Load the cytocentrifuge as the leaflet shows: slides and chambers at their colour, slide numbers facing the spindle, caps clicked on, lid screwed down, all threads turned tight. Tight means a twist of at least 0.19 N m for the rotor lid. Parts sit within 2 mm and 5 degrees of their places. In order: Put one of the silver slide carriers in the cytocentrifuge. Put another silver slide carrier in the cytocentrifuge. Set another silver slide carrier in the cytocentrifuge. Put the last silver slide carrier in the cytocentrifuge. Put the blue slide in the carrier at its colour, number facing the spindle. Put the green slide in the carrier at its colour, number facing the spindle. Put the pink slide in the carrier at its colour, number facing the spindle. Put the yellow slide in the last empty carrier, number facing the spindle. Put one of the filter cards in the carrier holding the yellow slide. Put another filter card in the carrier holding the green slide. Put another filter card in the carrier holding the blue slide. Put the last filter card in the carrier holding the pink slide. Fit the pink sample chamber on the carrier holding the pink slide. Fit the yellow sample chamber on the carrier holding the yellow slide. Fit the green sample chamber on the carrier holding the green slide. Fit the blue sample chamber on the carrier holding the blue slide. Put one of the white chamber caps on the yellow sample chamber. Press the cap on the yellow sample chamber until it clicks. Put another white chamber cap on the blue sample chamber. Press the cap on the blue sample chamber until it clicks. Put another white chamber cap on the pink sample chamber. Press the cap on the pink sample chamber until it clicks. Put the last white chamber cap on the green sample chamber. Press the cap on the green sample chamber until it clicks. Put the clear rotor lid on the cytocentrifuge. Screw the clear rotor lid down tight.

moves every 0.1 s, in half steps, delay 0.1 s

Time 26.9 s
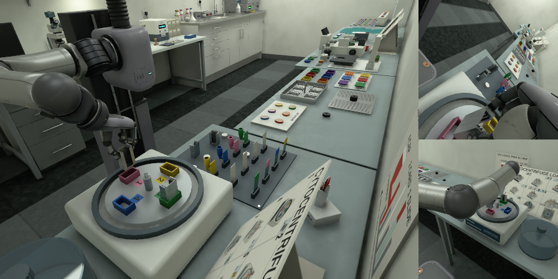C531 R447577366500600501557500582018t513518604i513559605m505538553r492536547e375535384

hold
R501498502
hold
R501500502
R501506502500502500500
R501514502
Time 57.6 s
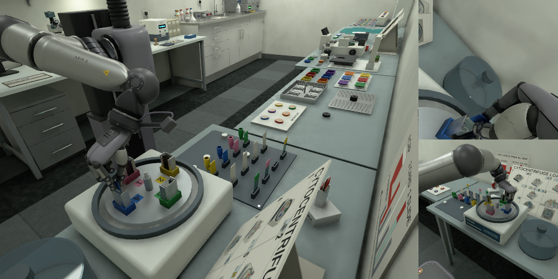C531 R450579340495600495432493427000t512531605i514543605m506538552r492536547e399516383

R519450510499496498500t501490500i498517499m500499505r500499504e502486506
R544448520499490498500t501494500i499511499r500500505e519484506
R580468537501478497500t500498500r500499505
R612494549502468499500m500500502r500499504
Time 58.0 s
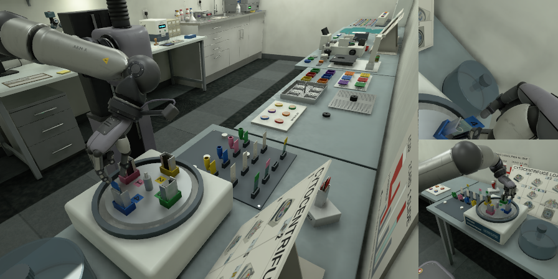C531 R453573341495600495434493426011t513522605i513555605m506537556r492535550e400514383

R631514556504458499500t500501500r500499503
R639524560504452499500m499500502r500500502e590498514
R637530560503444497500e581508513
R635536559503436497500m500500502e575514513
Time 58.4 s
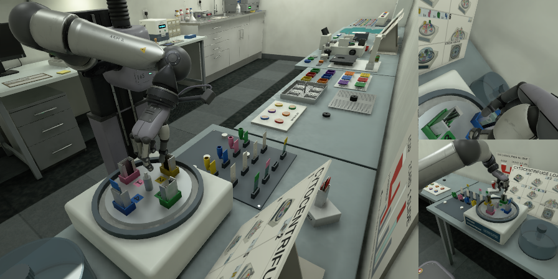C531 R473573350497600496452495413010t513523605i513556605m506537558r492534555e414511385

R632542558501424497500m500500502e566516512
R630548557501416497500e557522511
R623552555501410497500m500500502e547528506
R615556552501408497500m500500502
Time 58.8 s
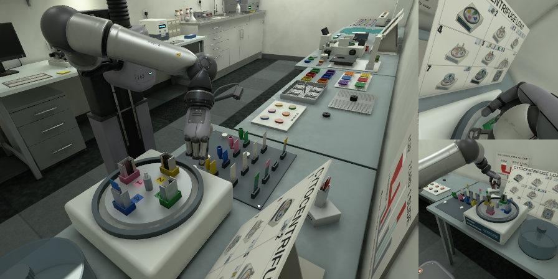C531 R497581359499600497492496400010t513523605i513556605m505536560r492534555e427514388

R607554548499408498500
R599552544499410498500
R587546539499420498500
R573540531499432498500
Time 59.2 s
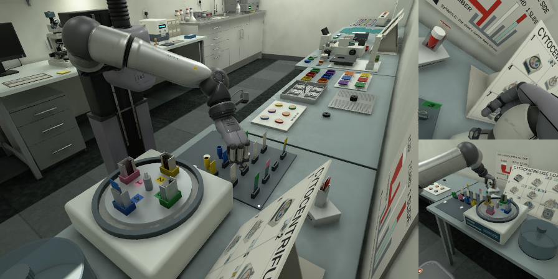C531 R516590368501600497545497411010t513523605i513556605m505536562r492534555e434519389

R551534522499452498500e520536501
R533528514499470498500
R515518507
R506508504499494498500
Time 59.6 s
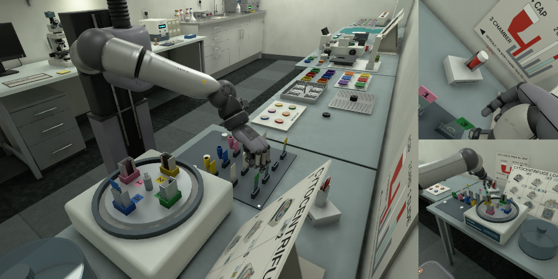C531 R527597372502600498571497430010t513523605i513556605m505536562r492534555e438525390

hold
hold
hold
hold
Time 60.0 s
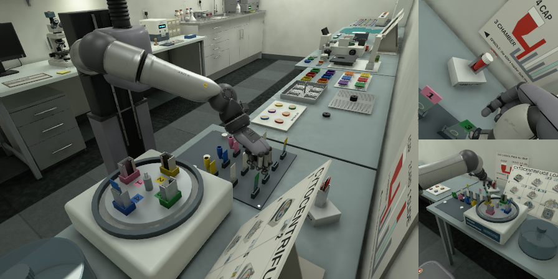C531 R527599372503600498573496432010t513523605i513556605m505536562r492534555e439526390

hold
R499498503
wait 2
R499506503500498500500t500506500i500496500
R499516503
R499524503
R499528503498498501500t500505500i500496500
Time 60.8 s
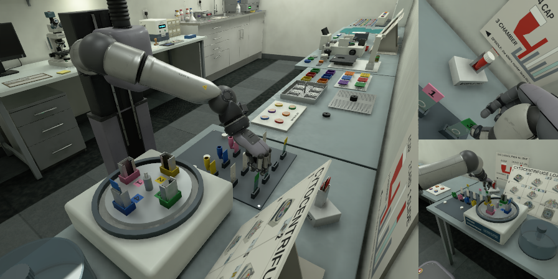C531 R527600373503600498574497433004t513528605i513553605m505536562r492534555e439527390

R499526503t500505500i500496501
R499524503t500505500
R501516502t500505500i501495500
Rt500505499i501493499
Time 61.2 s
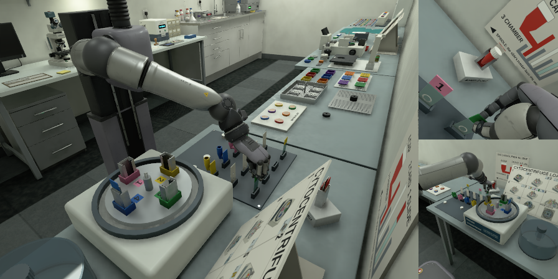C531 R527605373503600497574496433000t513533605i513550606m505536562r492534555e440529390

Rt500502499
R499498503t500505498i501494498m500500499r500500499
Rt501509497i502492497m500500497r500500497
hold
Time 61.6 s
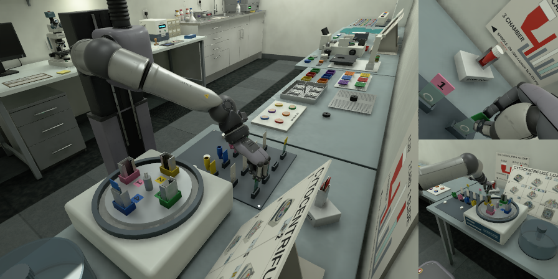C531 R527606373503600497574496433000t513535604i514545605m505536562r492534555e440530390

Ri501493497m500500497
R501494502m500500497r500500498
R501480502r500500498
R501460502i501492497m500500497r500500498
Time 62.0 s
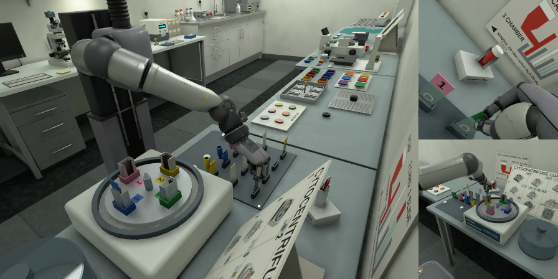C531 R527606372502600497574496433000t513536604i514545605m505537558r492534552e440529390

R499434503
R499412503m500500497r500500498e480462497
R499384503e473454497
R496364501
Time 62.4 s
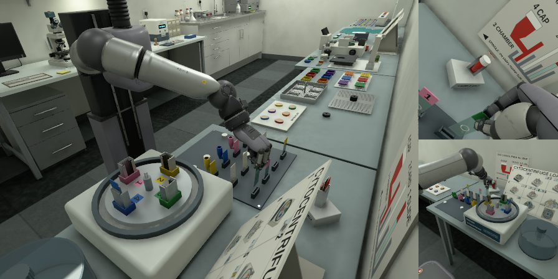C531 R527594372503600497574496433000t513536604i514545605m505537555r492534549e438525390

R482354492m500501498r500501498
R462360482
R427392463e413464479
R396426449499500498500
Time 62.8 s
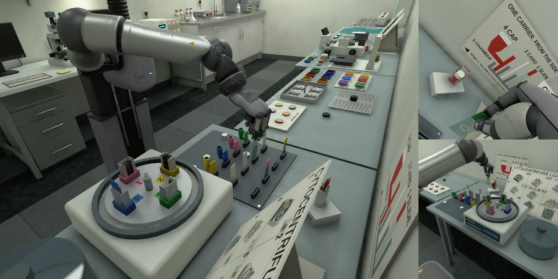C531 R525573371503600497574496433000t513536604i514545605m505537553r492535548e431515389

R376460435r499501499
R366478430
R366488430499500498500
R366492432e371540486
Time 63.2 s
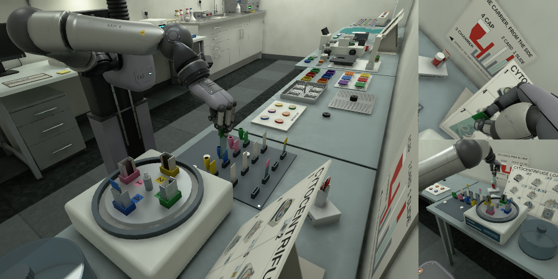C531 R502563358504600497574495433000t513536604i514545605m505538553r491536546e411513384

R374494435e382550492
R387496441500500500500
R416502456
R445510473
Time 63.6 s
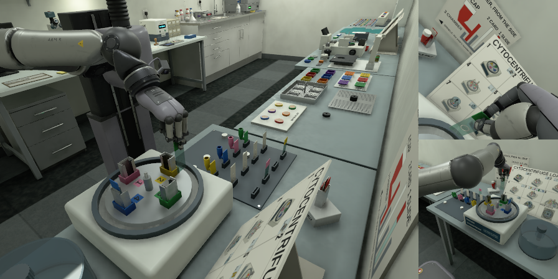C531 R481562347505600497574494433000t513536604i514545605m505538553r491536546e390520382

R472510487
hold
hold
hold
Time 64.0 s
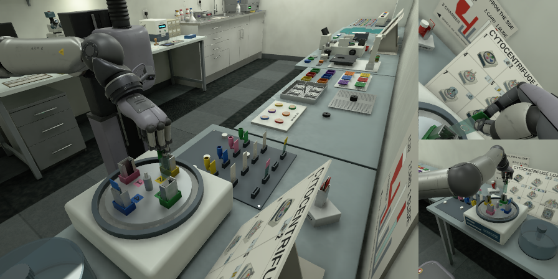C531 R475564344505600497574494433000t513536604i514545605m505538553r491536546e384524383

hold
R501506504497500497500
R504514505493500494500
R502518506493500494500
R501518504
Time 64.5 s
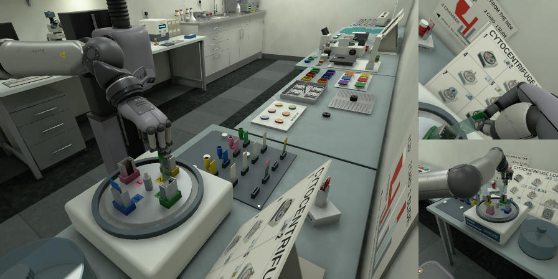C531 R476565344507600494574491433000t513536604i514545605m505538553r491536546e383525383

R501518504
R501520502
R501528502
R501538502
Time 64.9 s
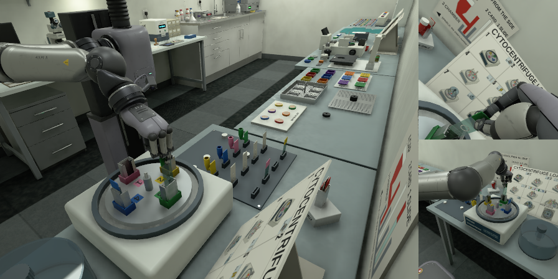C531 R476568345508599493574490433000t513536604i514545605m505538553r491536546e382526383

R501544502
R501546502
R501540502
R501530502
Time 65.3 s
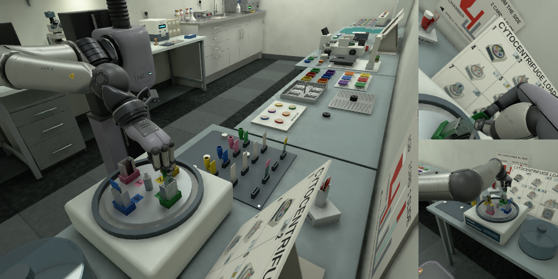C531 R476575344508599493574490433000t513536604i514545605m505538553r491536546e382528382

R501516502
hold
hold
R499500503
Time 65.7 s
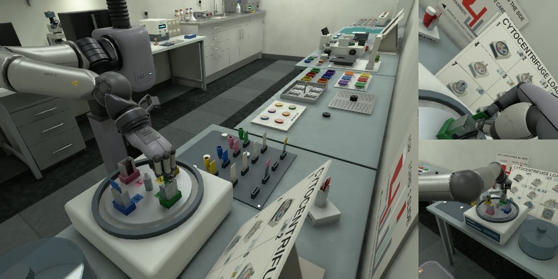C531 R476579344508599493574490433000t513536604i514545605m505538553r491536546e383528382

hold
Rt501506498i501494498
Rt500502499i500498499
R501500502500502500500t500499500i500501500
Rt500498500i500502500
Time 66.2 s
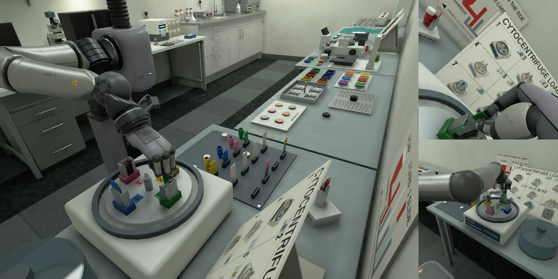C531 R476579345508599493574490433000t513536604i514545605m505538553r491536546e382528382

R501496502t500497500i500503500
R501484502t500495500i499504500
R503466503500498500500t500490500i499509500m500499504r500499504
R517454511t500491500i499507500r500499505
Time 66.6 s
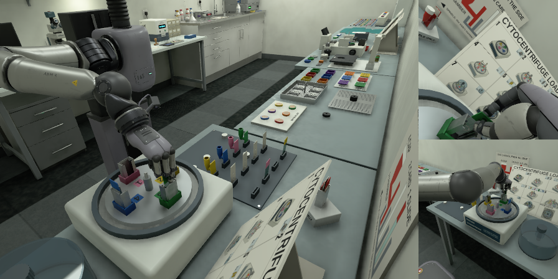C531 R476579344508599493573490433000t512533604i514548605m505538553r491536546e382528382

R534454524t500493500m500499507r500500506
R563480545501500502500r501499505
R589512563m500501503r501499504e582466491
R606538574501500504500m500500502e606468493
